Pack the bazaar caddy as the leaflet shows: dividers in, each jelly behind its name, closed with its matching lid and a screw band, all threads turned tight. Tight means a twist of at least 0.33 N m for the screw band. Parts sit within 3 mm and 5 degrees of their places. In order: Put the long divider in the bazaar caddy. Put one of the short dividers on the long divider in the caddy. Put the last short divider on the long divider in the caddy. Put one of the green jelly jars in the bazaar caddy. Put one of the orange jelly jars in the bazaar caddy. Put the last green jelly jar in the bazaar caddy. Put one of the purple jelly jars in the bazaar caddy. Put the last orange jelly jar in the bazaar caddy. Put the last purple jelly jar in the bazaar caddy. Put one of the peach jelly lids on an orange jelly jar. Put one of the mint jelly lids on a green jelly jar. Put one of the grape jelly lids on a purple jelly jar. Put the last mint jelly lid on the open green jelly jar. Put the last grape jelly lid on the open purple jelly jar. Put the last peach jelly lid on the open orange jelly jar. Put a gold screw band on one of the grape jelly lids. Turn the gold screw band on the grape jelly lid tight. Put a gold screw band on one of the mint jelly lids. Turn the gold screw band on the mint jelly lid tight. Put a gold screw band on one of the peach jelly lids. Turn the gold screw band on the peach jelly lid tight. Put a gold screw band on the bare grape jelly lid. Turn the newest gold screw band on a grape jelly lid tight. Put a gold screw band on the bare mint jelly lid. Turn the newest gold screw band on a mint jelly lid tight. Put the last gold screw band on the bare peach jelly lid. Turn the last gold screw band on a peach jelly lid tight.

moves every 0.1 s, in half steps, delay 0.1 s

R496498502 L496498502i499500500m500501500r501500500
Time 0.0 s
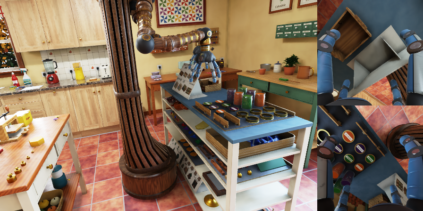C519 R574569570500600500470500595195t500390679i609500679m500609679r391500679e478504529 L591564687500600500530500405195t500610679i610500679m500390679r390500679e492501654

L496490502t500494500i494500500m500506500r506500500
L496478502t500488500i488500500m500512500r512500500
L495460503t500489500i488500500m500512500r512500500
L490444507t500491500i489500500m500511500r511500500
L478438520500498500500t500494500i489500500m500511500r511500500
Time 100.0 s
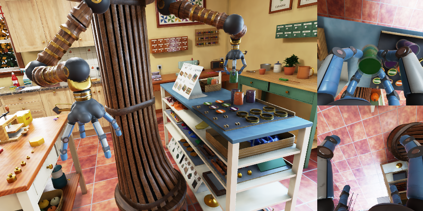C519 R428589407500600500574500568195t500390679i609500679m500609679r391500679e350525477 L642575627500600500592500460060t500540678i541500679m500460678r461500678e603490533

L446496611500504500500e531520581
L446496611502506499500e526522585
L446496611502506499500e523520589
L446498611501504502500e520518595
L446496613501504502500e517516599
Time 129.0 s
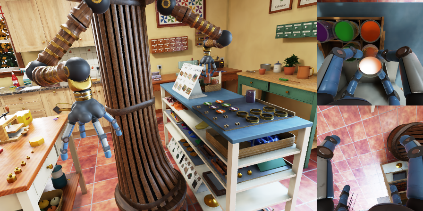C519 R428589407500600500574500568195t500390679i609500679m500609679r391500679e350525476 L607589694500600500586500448061t500541679i540500678m500460678r459500678e610507591

L497540499
L496548500
L496546500
L497536499
L497526499
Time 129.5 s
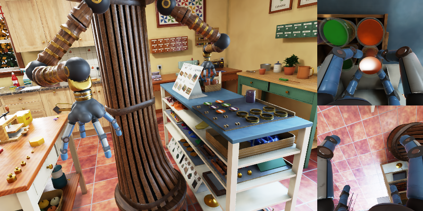C519 R428589407500600500574500568195t500390679i609500679m500609679r391500679e350525476 L607601694500600500586500448061t500541679i540500678m500460678r459500678e607512591

L498516501
L498506501
L496500500
hold
hold
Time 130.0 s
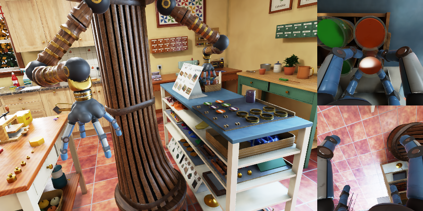C519 R428589407500600500574500568195t500390679i609500679m500609679r391500679e350525476 L607605693500600500586500448061t500541679i540500678m500460678r460500678e605514592

L498500501t500484494i479502492m499522491r522502491
Lt500495498i493501497m500508497r508501497
Lt500501500i501500500m500499500r499500500
Lt500501500i501500500m500499500r499500500
Lt500501500i501500500m500498500r499500500
Lt500502500i502500500m500498500r498500500
Lt500504500i503500500m500497500r497500500
Li503500500r497500500
Lt500501500m500498500
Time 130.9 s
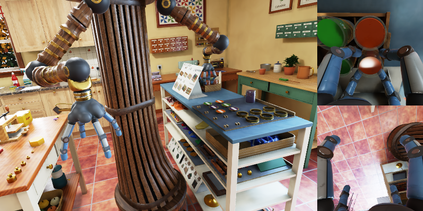C519 R428589407500600500574500568195t500390679i609500679m500609679r391500679e350525476 L607605693500600500585500448070t500546679i545500679m500456679r455500679e605514592

Lm500498500
Li501500500
Lt500501500
Lt500501500
L498498501
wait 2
L498484501i501500500m500499500r499500500e508488498
L499468498
L503450487
L509442473
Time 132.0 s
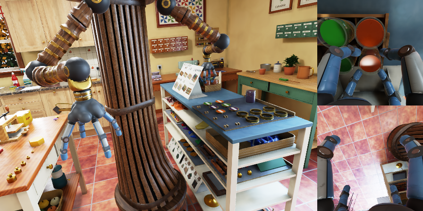C519 R428589407500600500574500568195t500390679i609500679m500609679r391500679e350525476 L607601693500600500585500448074t500547679i547500679m500453679r453500679e607512591

L524448448
L535462425e512476425
L543478406e504478409
L546486395e496482402
L547490392e492480402
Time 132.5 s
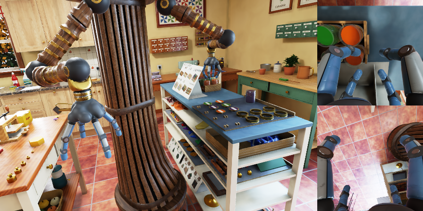C519 R428589407500600500574500568195t500390679i609500679m500609679r391500679e350525476 L615590677501600501586500448075t500547679i547500679m500453679r453500679e610507573

L548492394e486478404
L548492394e482476409
L548492394e479474412
L550490393
L550490393
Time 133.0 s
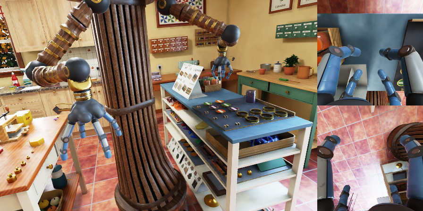C519 R428589407500600500574500568195t500390679i609500679m500609679r391500679e350525476 L629587646500600501586500448075t500547679i547500679m500453679r453500679e605501547

L548490394
L549490396
L551492395e473468435
L550492393e473466440
L548490394e471472445
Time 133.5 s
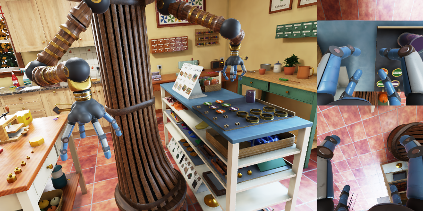C519 R428589407500600500574500568195t500390679i609500679m500609679r391500679e350525476 L643585616500600501586500448075t500547679i547500679m500453679r453500679e597494526

L549490396e471474450
L547496401e475476459
L545500409
L533512430
L522520454
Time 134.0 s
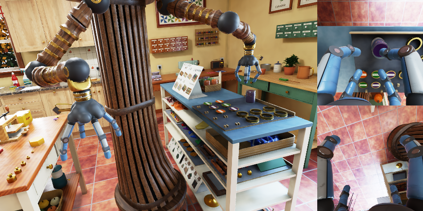C519 R427590407500600500574500568195t500390679i609500679m500609679r391500679e350525476 L656584588500600501586501448075t500547679i547500679m500453679r453500679e589487513

L510522480
L505518496
L499510503
hold
L499500503
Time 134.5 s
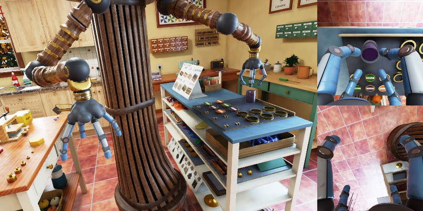C519 R427589407500600500574500568195t500390679i609500679m500609679r391500679e350525477 L659588581500600500586500448075t500547679i547500679m500453679r453500679e587489512

hold
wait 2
L500500504
L501500506
hold
hold
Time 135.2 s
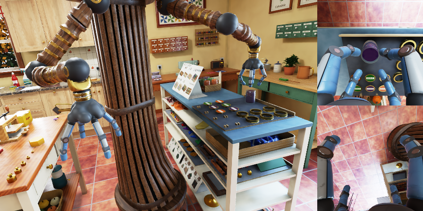C519 R427589407500600500574500568195t500390679i609500679m500609679r391500679e350525476 L659588581500600500585500448075t500547679i547500679m500453679r453500679e587489512

hold
L499510503
L499522503
L499540503
L500552500
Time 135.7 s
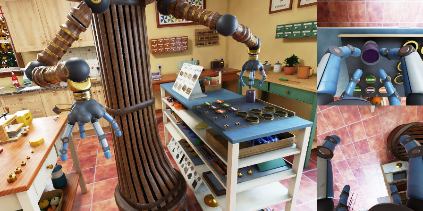C519 R427589407500600500574500568195t500390679i609500679m500609679r391500679e350525476 L659592581500600500586500448075t500547679i547500679m500453679r453500679e587490513

L499554503e501522515
L499548503
L500534500
L499518503
L498506501
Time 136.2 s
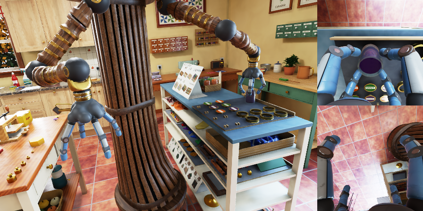C519 R428589407500600500574500568195t500390679i609500679m500609679r391500679e350525477 L660605581500600500586500448075t500547679i547500679m500453679r453500679e587496517

hold
hold
hold
Lt500495500i495500500m500505500r505500500
hold
Lt500495500i495500500m500505500r505500500
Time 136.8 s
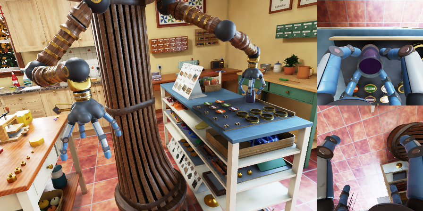C519 R427589407500600500574500568195t500390679i609500679m500609679r391500679e350525477 L659605581500600500585500448073t500546679i547500679m500453679r454500679e587497517

L499500503t500499500i495500500m500505500r505500500
Li499500500m500505500r502500500
Lt500495498i494500498m500505498r506500498
Lt500487495i483500493m500515493r517500493
Lt500480492i473500488m500525488r527500488
Lt500478491i470500487m500528487r529500487
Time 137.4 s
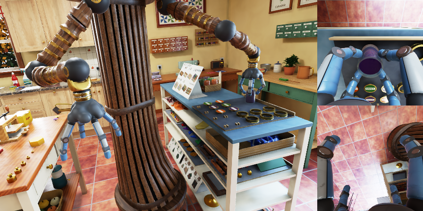C519 R427589407500600500574500568195t500390679i609500679m500609679r391500679e350525477 L659605581500600500585500448063t500542679i542500678m500460678r459500678e587497517

hold
Lr528501487
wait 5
L499496503
hold
hold
hold
L498482501
L498466505i471502487r528502487
L492452520
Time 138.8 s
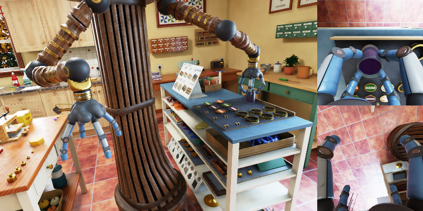C519 R428589407500600500574500568195t500390679i609500679m500609679r391500679e350525477 L659603581500600500585500448061t500541678i541499678m500460678r460499678e587496516

L482440540
L473444567e520482508
L464458591e529490523
L457472608e531504536
L455476613e533510544
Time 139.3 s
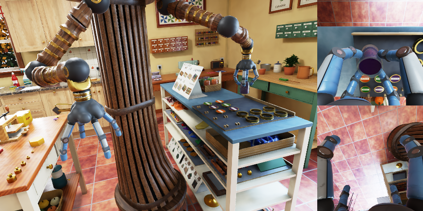C519 R427590407500600500574500568195t500390679i609500679m500609679r391500679e350525477 L653590598501600500585500448061t500541678i541500678m500460678r460500678e591492517

L454478614e536510551
L453476612e536512556
L453476612e535514563
L453476612e535512567
L453476612e536510574
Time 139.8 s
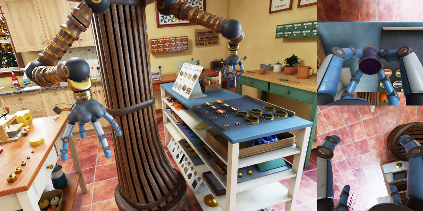C519 R428589407500600500574500568195t500390679i609500679m500609679r391500679e350525476 L640585629500600500585500448061t500541678i541500678m500460678r460500678e600495532

L453476612e536510578
L453476612e532510583
L453476612i471502487m502527488e530508588
L453476612e527506591
L453476612e524504595
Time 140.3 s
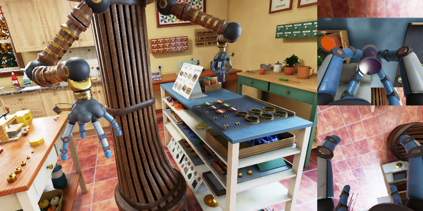C519 R428589407500600500574500568195t500390679i609500679m500609679r391500679e350525476 L627579660500600500585500448061t500541678i541500678m500460678r460499678e610498556

L452478611e519504598
L452482611e514504600
L453488612e507502606
L451492613e501500606
L451494613e495502607
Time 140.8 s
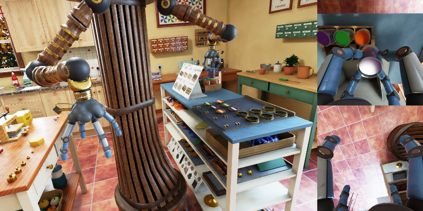C519 R428589407500600500574500568195t500390679i609500679m500609679r391500679e350525476 L615575691500600499585500448061t500541678i541500678m500460678r460499678e615499585

L451494613e490500607
L450496611e486494607
L453498608e479492606
L456510597e472498594
L464524580e471504577
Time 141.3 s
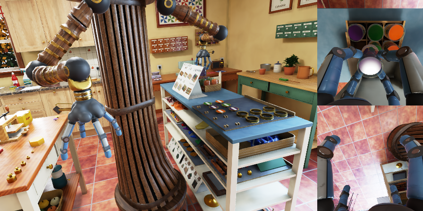C519 R428589407500600500574500568195t500390679i609500679m500609679r391500679e350525476 L602576722500600499586500448061t500541678i541500678m500460678r460499678e611498616

L475538553e474512551
L485544529e480516528
L495538509
L500522500
L501506497
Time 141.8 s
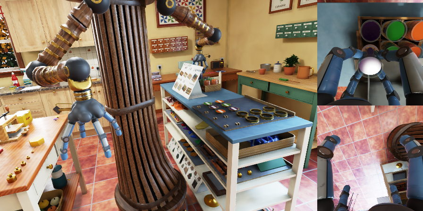C519 R428589407500600500574500568195t500390679i609500679m500609679r391500679e350525476 L598587733500600499585500448061t500541678i541500678m500460678r460499678e605501630

hold
hold
hold
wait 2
L496496497
hold
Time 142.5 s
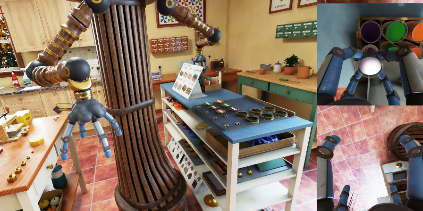C519 R428589407500600500574500568195t500390679i609500679m500609679r391500679e350525476 L598587732500600500585500448061t500541678i541500678m500460678r460499678e604502630

Li471503487m501527488r528503487
hold
hold
L496504500
L496514497
L496528497
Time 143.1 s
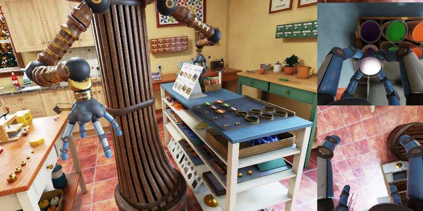C519 R428589407500600500574500568195t500390679i609500679m500609679r391500679e350525476 L598589732500600500585500448061t500541678i541500678m500460678r460500678e604502630

L497540499
L497548499
L497546499
L497538499e489510505
L497526499e494504505
